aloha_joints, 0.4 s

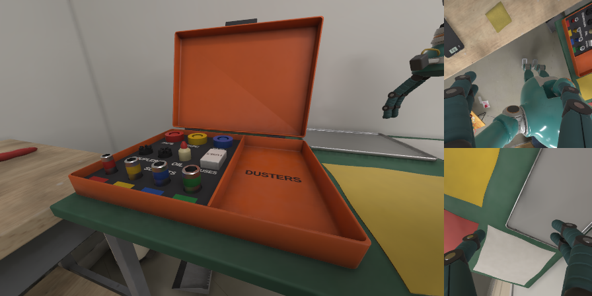R joints -53 69 69 105 86 -106 14, 108 -654 1008, -7 -5 -100, 86 -52 -4, 107, tips 0 -63 146, 12 61 147, -12 62 147. L joints -6 147 57 84 -32 113 -47, 289 234 1353, 0 0 -100, 0 -100 0, 126, tips 0 75 145, 12 -74 147, -12 -74 147. Torso joints 483. Base. Head -43 23. Camera 176 -63 1074, 67 -63 -39, -68 -73 0
[-0.112, 2.558, 0.992, 1.474, -0.565, 1.967, -0.829, 1.00, 0.000, 0.075, 0.145, 0.012, -0.074, 0.147, -0.012, -0.074, 0.147, -0.920, 1.209, 1.206, 1.825, 1.500, -1.845, 0.247, 0.85, 0.000, -0.063, 0.146, 0.012, 0.061, 0.147, -0.012, 0.062, 0.147, 0.483, 0.000, 0.000, 0.000, -0.750, 0.400]

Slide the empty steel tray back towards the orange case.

[-0.116, 2.559, 0.990, 1.475, -0.565, 1.965, -0.831, 1.00, 0.000, 0.075, 0.145, 0.012, -0.074, 0.147, -0.012, -0.074, 0.147, -0.874, 1.250, 1.105, 1.598, 1.412, -1.786, 0.376, 0.85, 0.000, -0.063, 0.146, 0.012, 0.062, 0.147, -0.012, 0.062, 0.147, 0.483, 0.000, 0.000, 0.000, -0.749, 0.400]
